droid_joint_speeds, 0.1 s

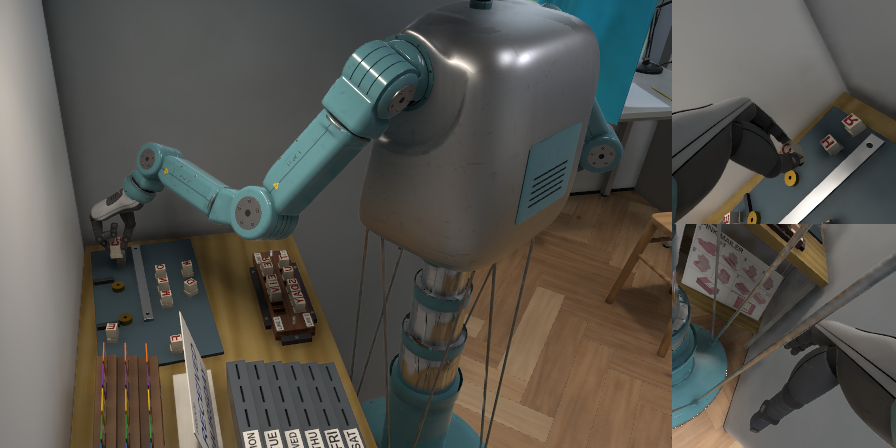R joints -32 29 -29 121 5 -49 -2, 161 -151 -5, -11 -10 -99, 76 63 -15, 96, tips 15 -12 123, 21 106 124, 4 106 125. L joints 22 26 -3 75 -5 -73 57, 502 482 87, 0 0 -100, -53 -85 0, 5, tips 15 -32 124, 16 -61 126, 7 -44 68. Torso joints 431. Base. Camera -578 987 869, 57 -63 -53, -71 -70 7

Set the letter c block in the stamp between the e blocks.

[0.01, 0.00, 0.00, 0.00, 0.01, -0.01, 0.00, 0.00, 0.000, 0.000, 0.000, 0.000, 0.000, 0.000, 0.000, 0.000, 0.000, -0.70, 0.45, -0.04, 0.79, 0.94, 0.46, -0.94, 1.00, 0.000, 0.000, 0.000, 0.000, 0.000, 0.000, 0.000, 0.000, 0.000, -0.002, 0.000, 0.000, 0.00]
